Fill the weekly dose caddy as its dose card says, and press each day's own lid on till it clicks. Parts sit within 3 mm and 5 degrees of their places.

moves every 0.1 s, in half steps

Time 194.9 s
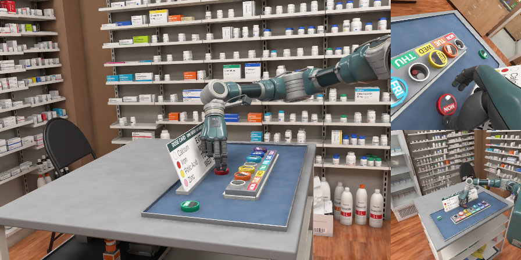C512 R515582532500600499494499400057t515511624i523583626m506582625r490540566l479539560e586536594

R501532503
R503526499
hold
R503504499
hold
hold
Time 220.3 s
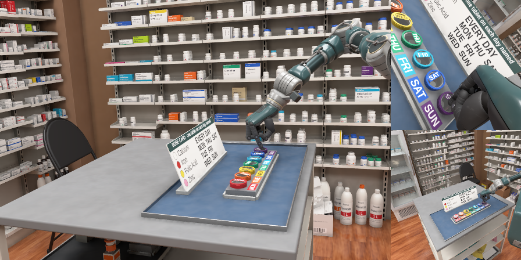C512 R548580566497600499402497480000t521544580i518541622m506544574r490540566l478538560e636496612

R511488500i499507503
R507484498i499507503
R501486496
Ri500501500
Ri500499500
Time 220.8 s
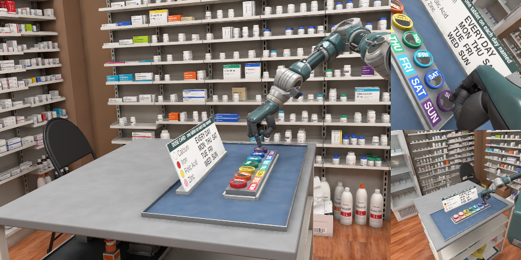C512 R550578567500600500402500480000t521544580i517550625m506544574r490540566l478538560e638494612

Ri500497499
Ri500498500
R501490496
R502472494500498500500
R504450489500494500500
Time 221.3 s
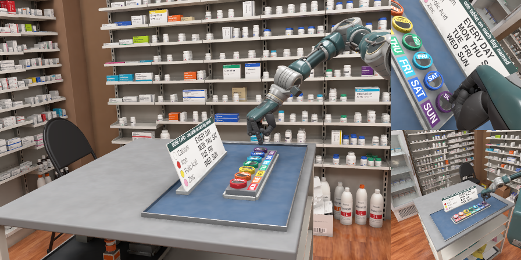C512 R550575567500600500402500480000t521544580i517547624m506544574r490540566l478538560e638493611

R507432481500486500500
R508422477500480500500
R509418475500478500500e526482492
R509428475498482499500e521492495
R507446479498490499500
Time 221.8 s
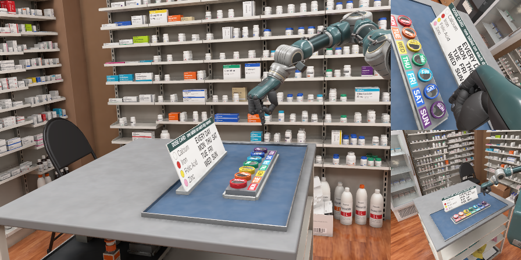C512 R551558562499600500406500467000t521544580i517546624m506544574r490540566l478538560e644488609

R505468485501496498500
hold
hold
hold
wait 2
R501498496i500502501
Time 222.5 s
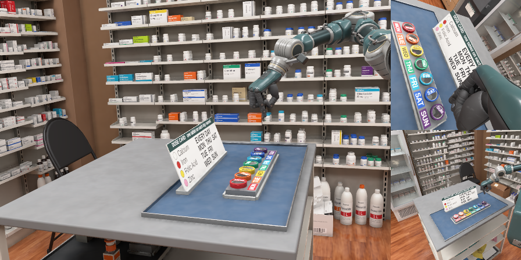C512 R552553560500600500407500464000t521544580i517546624m506544574r490540566l478538560e645487609

Rt500501507i499510503m500500504r500500501
Rt498493527i498526505m500501520r500499513l500499505
Rt496470542i501543503m498522542r498513541l500501527
Rt494447534i503542499m498555545r497544553l497525546
Rt496453516i505534495m499554529r497561540l492559538
